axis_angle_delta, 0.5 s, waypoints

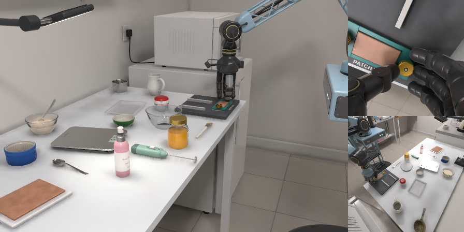R 541 -325 53, 0 0 -100, 34 -94 -1, 20, tips 0 -22 175, 30 14 176, 0 21 178, -30 15 176. Camera 264 1147 492, 32 -89 -34, -94 -34 0

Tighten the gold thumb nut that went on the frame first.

position: 0.3 -0.2 0.0; rotation: -0.01 0.00 -1.00 46.5; gripper: 0.6; thumb: 0.0 1.1 -0.4; index: 0.0 0.1 0.0; middle: 0.0 -0.6 -0.2; ring: 0.0 0.0 0.0
